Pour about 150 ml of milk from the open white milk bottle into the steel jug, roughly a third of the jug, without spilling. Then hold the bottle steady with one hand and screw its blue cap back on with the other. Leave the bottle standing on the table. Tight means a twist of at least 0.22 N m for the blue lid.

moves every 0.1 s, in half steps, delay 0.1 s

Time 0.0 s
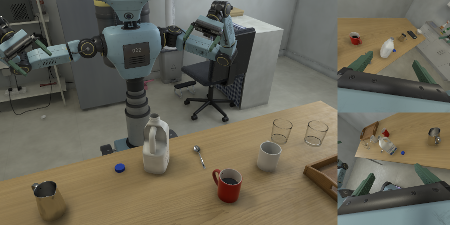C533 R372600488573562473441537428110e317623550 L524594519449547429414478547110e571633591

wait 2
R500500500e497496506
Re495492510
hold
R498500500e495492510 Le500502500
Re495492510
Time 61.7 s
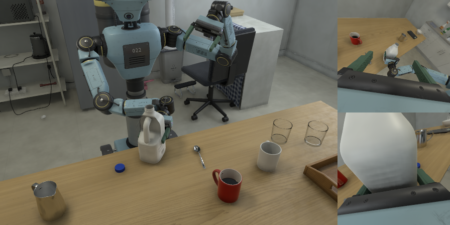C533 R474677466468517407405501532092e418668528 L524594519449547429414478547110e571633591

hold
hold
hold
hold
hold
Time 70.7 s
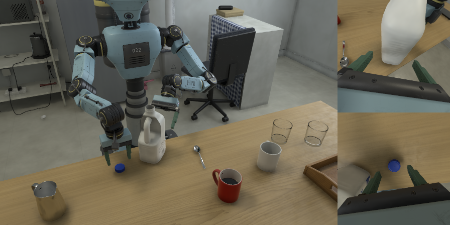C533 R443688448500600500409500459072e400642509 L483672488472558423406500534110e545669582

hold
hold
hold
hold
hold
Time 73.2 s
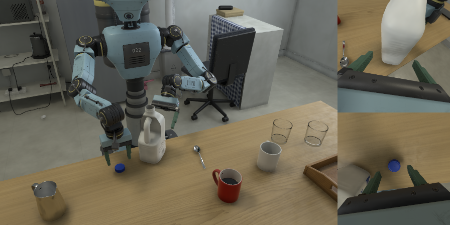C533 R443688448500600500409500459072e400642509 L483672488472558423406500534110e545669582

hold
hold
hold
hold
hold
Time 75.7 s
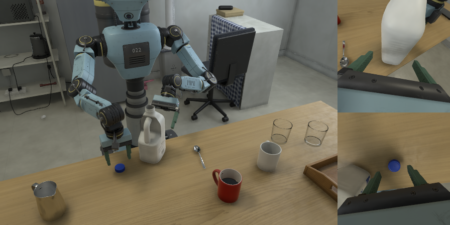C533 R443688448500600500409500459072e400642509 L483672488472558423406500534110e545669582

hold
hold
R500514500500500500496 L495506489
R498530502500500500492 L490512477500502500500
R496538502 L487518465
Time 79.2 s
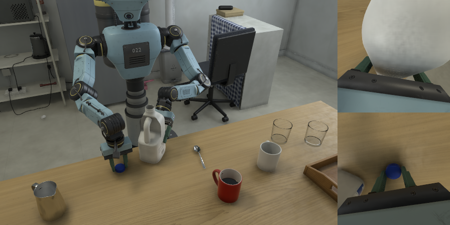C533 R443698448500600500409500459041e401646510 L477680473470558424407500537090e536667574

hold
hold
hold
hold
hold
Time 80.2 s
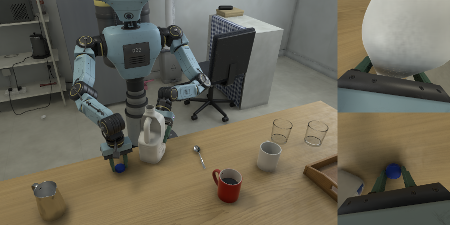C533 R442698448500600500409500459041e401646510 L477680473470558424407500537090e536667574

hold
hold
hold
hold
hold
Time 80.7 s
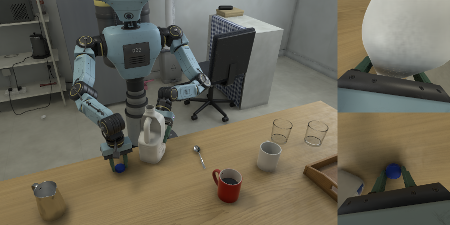C533 R442698448500600500409500459041e401646510 L477680473470558424407500537090e536667574

hold
hold
hold
hold
hold
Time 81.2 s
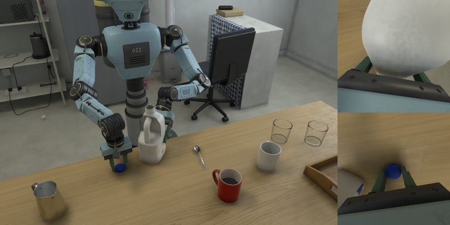C533 R442698448500600500409500459041e401646510 L477680473470558424407500537090e536667574

hold
hold
hold
hold
hold
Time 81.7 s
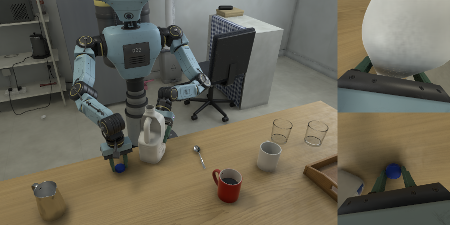C533 R442698448500600500409500459041e401646510 L477680473470558424407500537090e536667574

hold
hold
hold
hold
hold
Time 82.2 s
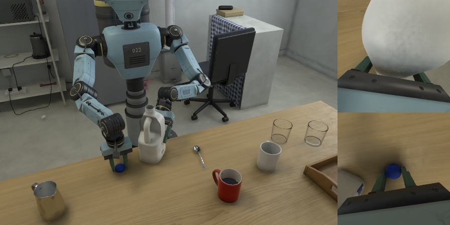C533 R442698448500600500409500459041e401646510 L477680473470558424407500537090e536667574

hold
hold
hold
hold
hold
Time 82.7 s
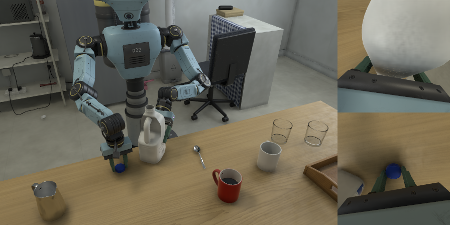C533 R442698448500600500409500459041e401646510 L477680473470558424407500537090e536667574

hold
hold
hold
hold
hold
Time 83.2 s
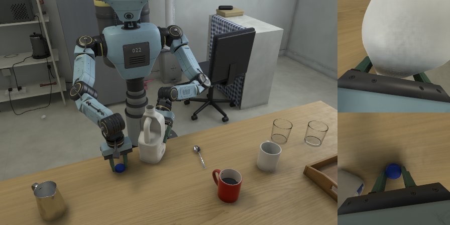C533 R442698448500600500409500459041e401646510 L477680473470558424407500537090e536667574

hold
R500486500
R500470500
R500452498
R498438498
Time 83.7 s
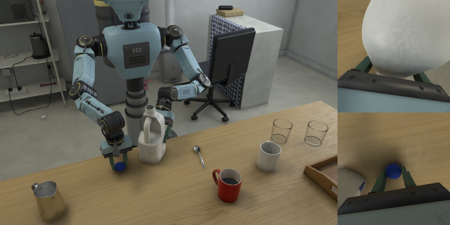C533 R443695448500600500409500459041e400645510 L477680473470558424407500537090e536667574

R500420500
R502408502
R506400503e497438486
R508400505e496420484
R508398505502500502500e501416492
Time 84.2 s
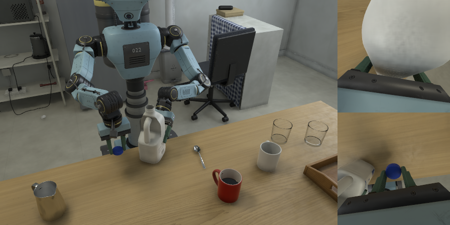C533 R443672448500600500409500459041e399634507 L477680473470558424407500537090e536667574

R506398505e508422499
R509398507e518422502
R515398509e523424508
R525406514
R536410522500498502500
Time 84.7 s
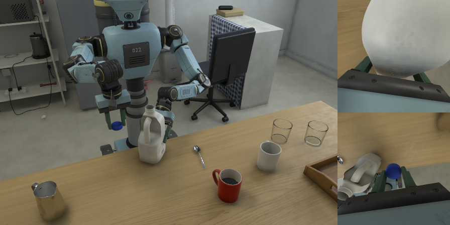C533 R445647450500600500409500459041e402612506 L477680473470558424407500537090e536667574

R553422533
R564440540500498500500
R572464547500498500500
R576482547500496500500
R568492543
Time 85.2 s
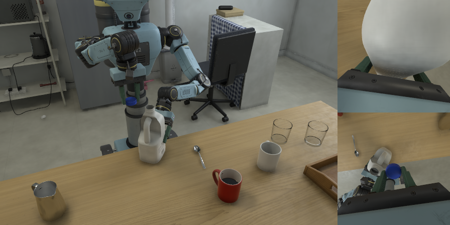C533 R461625460500600500409500458041e417599512 L477680473470558424407500536090e535667574

R555494535
R540496526
R527498517500498498500
R513500509
R502502502500500500500
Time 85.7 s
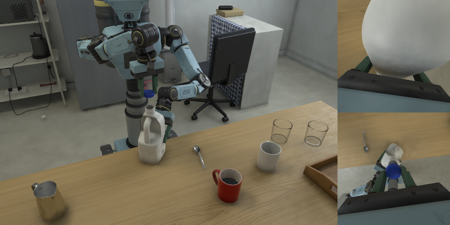C533 R475623468500600500410500456041e427598517 L477680473470558424407500536090e535667574

hold
hold
hold
hold
hold
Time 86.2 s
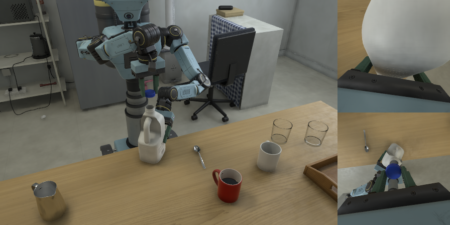C533 R476623469500600500410500456041e427598517 L477680473470558424407500536090e535667574

hold
hold
hold
hold
hold
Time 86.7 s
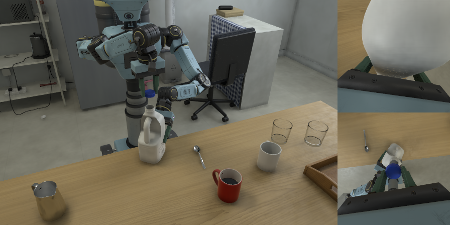C533 R476623469500600500410500456041e427598517 L477680473470558424407500536090e535667574

hold
hold
hold
hold
hold
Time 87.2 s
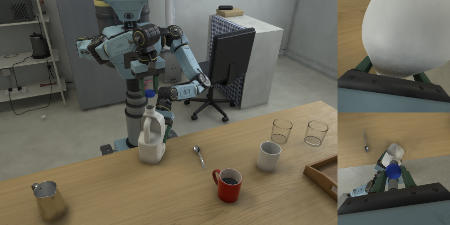C533 R476623469500600500410500456041e427598517 L477680473470558424407500536090e535667574

hold
hold
hold
hold
hold
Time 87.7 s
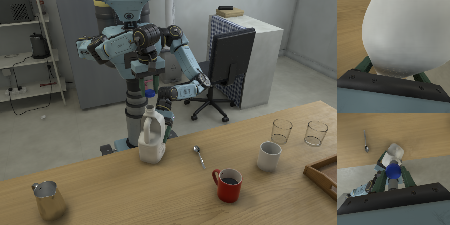C533 R476623469500600500410500456041e427598517 L477680473470558424407500536090e535667574

hold
hold
hold
hold
hold
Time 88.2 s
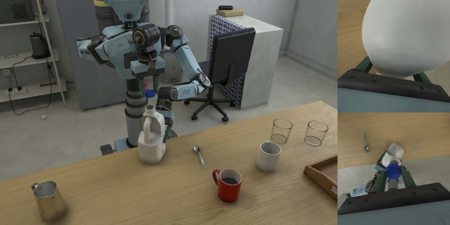C533 R476623469500600500410500456041e427598517 L477680473470558424407500536090e535667574

hold
hold
hold
hold
hold
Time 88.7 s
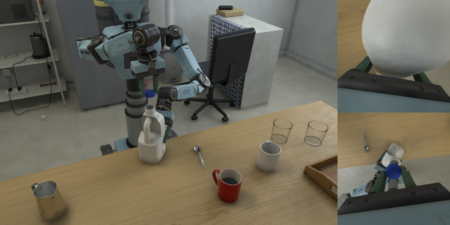C533 R476623469500600500410500456041e427598517 L477680473470558424407500536090e535667574

hold
hold
hold
hold
hold
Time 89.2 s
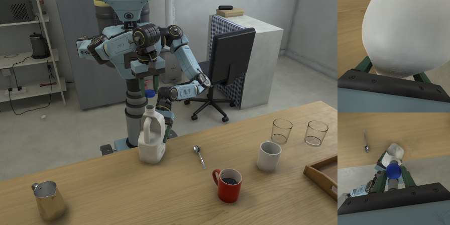C533 R476623469500600500410500456041e427598517 L477680473470558424407500536090e535667574

hold
hold
hold
hold
hold
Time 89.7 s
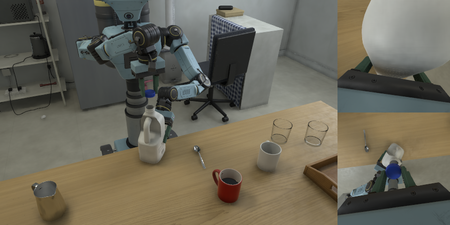C533 R476623469500600500410500456041e427598517 L477680473470558424407500536090e535667574

hold
hold
hold
hold
hold
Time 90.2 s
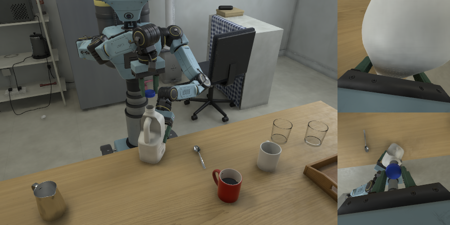C533 R476623469500600500410500456041e427598517 L477680473470558424407500536090e535667574

hold
hold
hold
hold
hold
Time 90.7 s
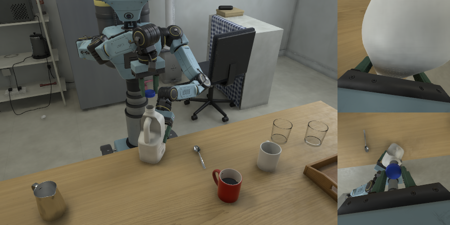C533 R476623469500600500410500456041e427598517 L477680473470558424407500536090e535667574

hold
hold
hold
hold
hold
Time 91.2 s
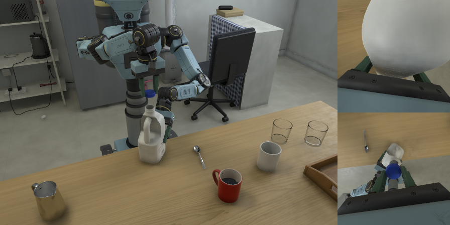C533 R476623469500600500410500456041e427598517 L477680473470558424407500536090e535667574

hold
hold
hold
hold
hold
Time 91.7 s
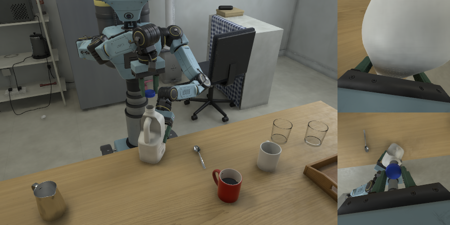C533 R476623469500600500410500456041e427598517 L477680473470558424407500536090e535667574

hold
hold
hold
hold
hold
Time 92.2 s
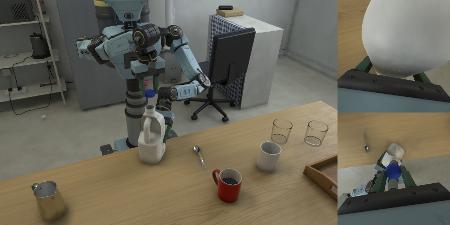C533 R476623469500600500410500456041e427598517 L477680473470558424407500536090e535667574

hold
hold
hold
hold
hold
